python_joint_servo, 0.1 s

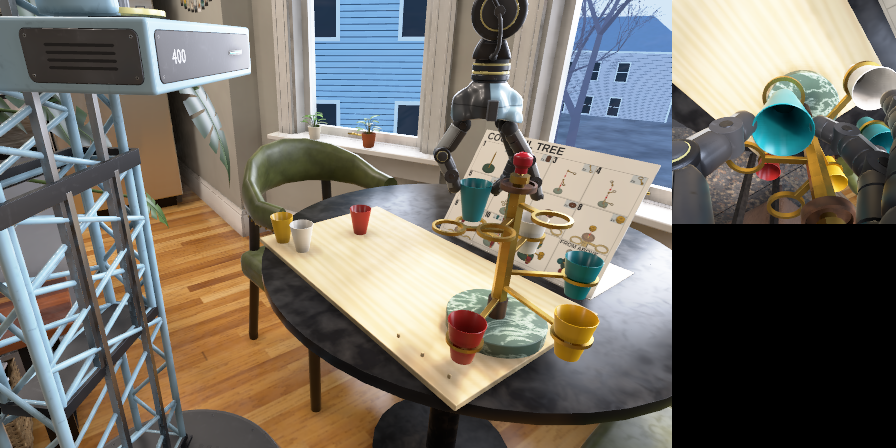R joints -32 44 -16 118 32 21 -8, 612 207 260, 0 -2 -100, 100 -3 0, 49, tips 0 -38 176, 30 96 176, 0 35 178, -30 97 176. Torso joints 737. Base. Camera 452 -564 513, -11 91 -41, 99 12 -1
arm.servo_j([-0.564, 0.766, -0.280, 2.060, 0.559, 0.369, -0.139])
arm.gripper.move(0.049)
arm.move_thumb(0.000, -0.038, 0.176)
arm.move_index(0.030, 0.096, 0.176)
arm.move_middle(0.000, 0.035, 0.178)
arm.move_ring(-0.030, 0.097, 0.176)
torso.move(0.737)
base.move(0.000, 0.000, 0.000)

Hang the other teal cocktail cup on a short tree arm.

arm.servo_j([-0.564, 0.804, -0.269, 2.048, 0.561, 0.342, -0.132])
arm.gripper.move(0.035)
arm.move_thumb(0.000, -0.028, 0.174)
arm.move_middle(0.000, 0.019, 0.175)
